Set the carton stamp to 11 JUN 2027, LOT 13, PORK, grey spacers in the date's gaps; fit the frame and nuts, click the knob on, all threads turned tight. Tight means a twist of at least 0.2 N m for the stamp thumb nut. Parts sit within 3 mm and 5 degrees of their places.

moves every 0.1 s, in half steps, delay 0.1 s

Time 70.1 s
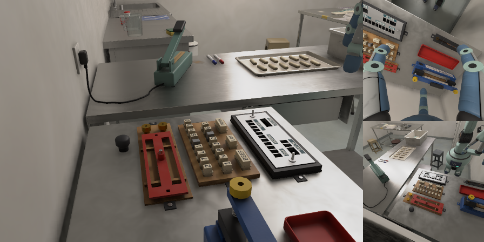C528 R566529352499600500508500400142t500418647i571541647m429541647e649456378

hold
B504499500
B515497500
B529494500
B542491500
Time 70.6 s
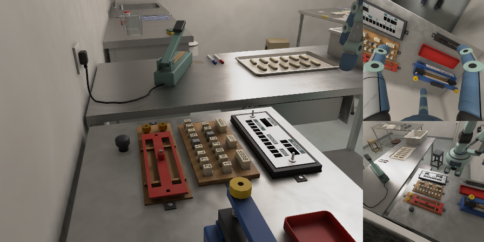C528 R563528353499600500507501400142t500418647i571541647m429541647e646456379

B551489500
B557488500
B558487500
B556488500
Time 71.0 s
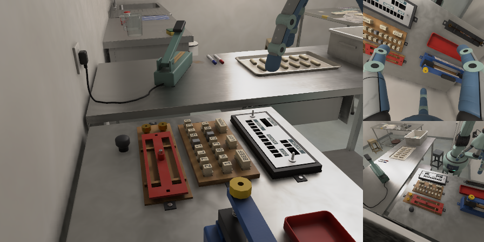C528 R535529357499600500507500400142t500418647i571541647m429541647e618456383

B550489500
B540492501
B527494501
B513497500
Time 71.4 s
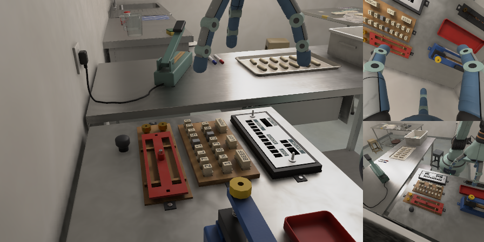C528 R517529359500600500508500400142t500418647i571541647m429541647e602456385

hold
hold
hold
hold
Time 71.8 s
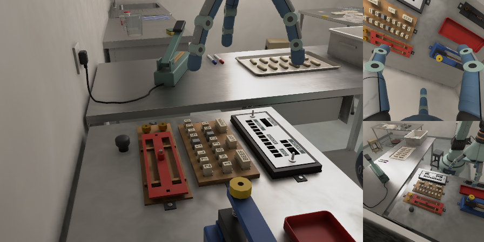C528 R517529359499600500508500400142t500418647i571541647m429541647e599456385

hold
hold
hold
R498512506500508500500t500508500i493496500m507496500
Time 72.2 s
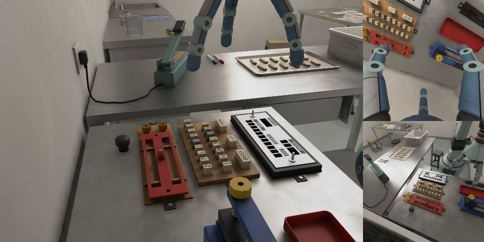C528 R517529359499600500508500400142t500418647i571541647m429541647e599456385

R493528514500520500500t500512500i490494500m510494500
R488550525500534500500t500511500i490495500m510495500
R486570534500548500500t500508499i491495499m509495499
R483582539500556500500t500506500i491495500m509495500
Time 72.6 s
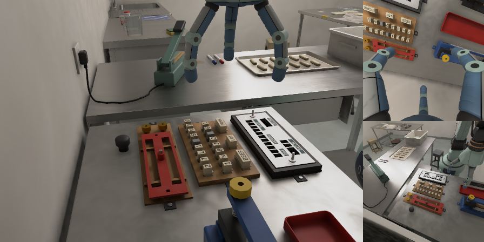C528 R515537363499600500488500401123t500430647i560535647m440535647e598456385

R480588544500562500500t500505500i491494500m509494500
R480592547500564500500t500506500i490494500m510494500
R481592545500564500500t500507500i490494500m510494500
R482586544502560501500t500508500i490494500m510494500
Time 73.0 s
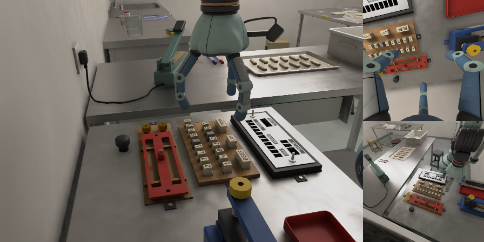C528 R511556373500600500445500417100t500438647i549528647m451528647e591459386

R483582542502558501500t500508500i490494500m510494500
R485580540500556500500t500508500i490494500m510494500
R483578539500554500500t500508500i489494500m511494500
R483578539500554500500t500508500i489494500m511494500
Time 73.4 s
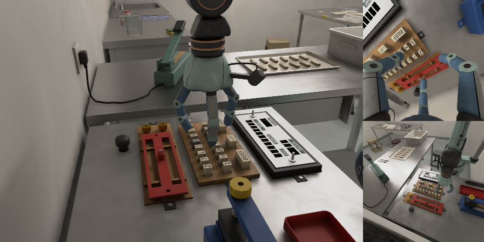C528 R506577383500600500412500452072t500449647i535520647m465520647e578466389

R485574536502550501500t500511500i489494500m511494500
R488556528502538501500t500512500i489494500m511494500
R492536519500526500500t500512500i489494500m511494500
R496518509499514502500t500512500i489493500m511494500
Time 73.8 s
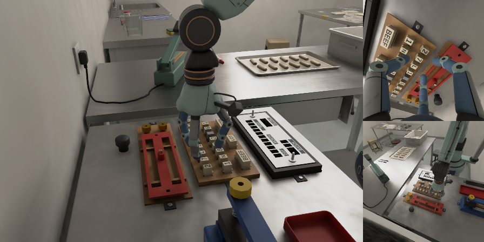C528 R504589389501600500402501481043t500463647i522513647m477513647e571472391

Rt500513500i495497500m505497500
Rt500513500i494497500m505497500
Rt500513500m504498500
Rt500503498i493496497m506496497
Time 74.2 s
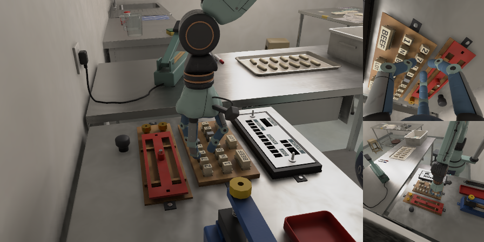C528 R504590390500600500401500483024t500477647i516509647m484509647e571472391

Rt500489499i498499499m502499499
Rt500487500
hold
hold
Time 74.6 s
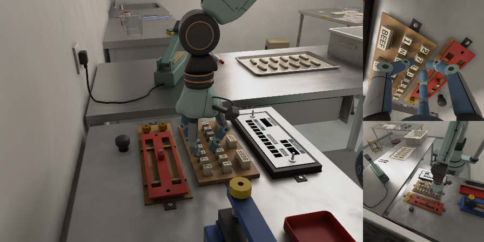C528 R504590390500600500402500483024t500470646i512507646m487508646e571472391

hold
hold
hold
hold
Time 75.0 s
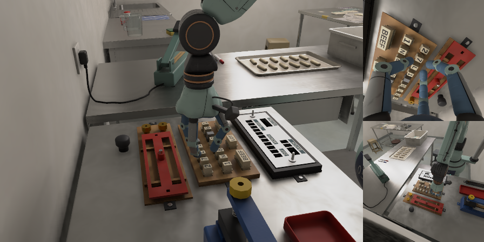C528 R504590390500600500402500483025t500468647i513508646m487508646e571472391

hold
hold
R500510500
R500518500
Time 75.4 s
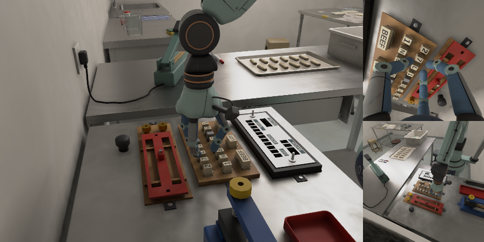C528 R504591390500600500402500483025t500468647i513508646m487508646e570472391

R499524502
R501526503502500501500
R502524501
R500518500
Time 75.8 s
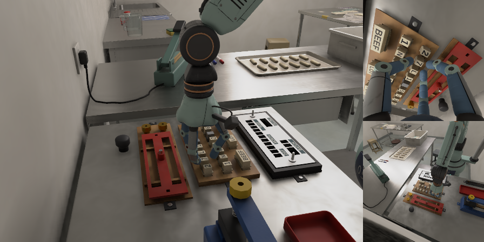C528 R504596390499600500402499483025t500468647i513508646m487508646e568474391

R500514500
R500508500
R500504500
hold
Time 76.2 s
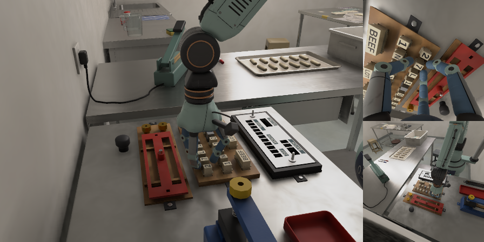C528 R503598390499600500402499483025t500468647i513508646m487508646e567475391

hold
hold
Rt500503502i495497498m505497498
hold
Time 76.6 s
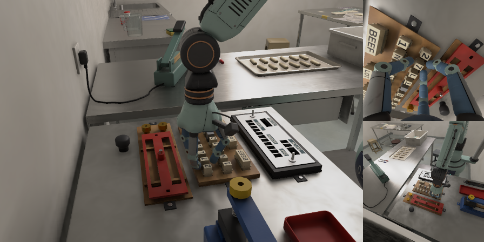C528 R503598390499600500402499483024t500469647i512507646m488507646e567475391

Rt500503501i495497498m505497498
Rt500506500i495497498m505497498
Rt500506500i495497498m504497498
Rt500506500i495497498m504497498
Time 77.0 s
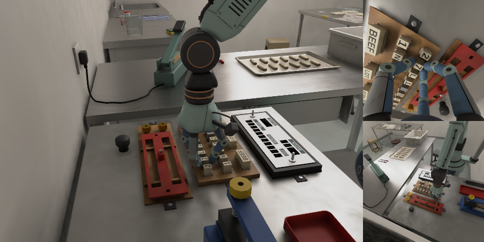C528 R503598390499600500402499483013t500473648i507504644m493504644e567475391

Rt500507500i495497498m504497499
Rt500508498i495496497
Rt500508498i495495496
Rm504497498
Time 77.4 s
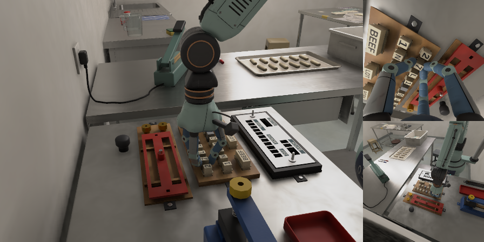C528 R504598390499600500402499483012t500474650i506504644m493504645e567475391

Ri495494496
hold
R500500500
R500488500
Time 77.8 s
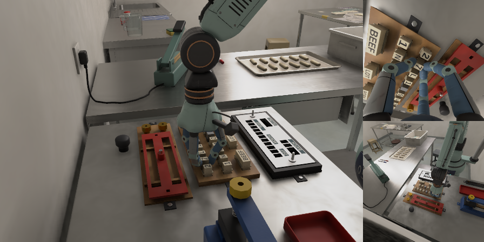C528 R504598390499600500402499483011t500474650i506504644m493504645e567475391

R500474500
R500456500
R504446505
R510450517501500498500
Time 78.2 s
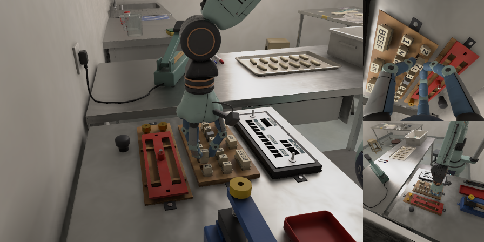C528 R504589390499600500402499483011t500474650i506504644m493504645e572471391

R522462532
R537478552499500497500
R549490570499500497500
R555496579501500496500
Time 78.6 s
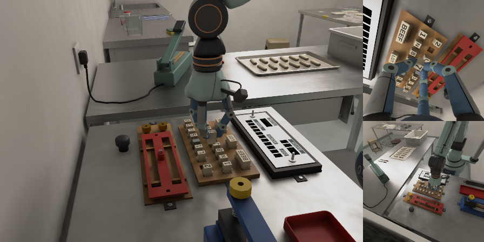C528 R510584399500600500402500482011t500474650i506504644m493504645e577467393

R559500581
R559500584501500496500
R559500584
R561500585502500497500
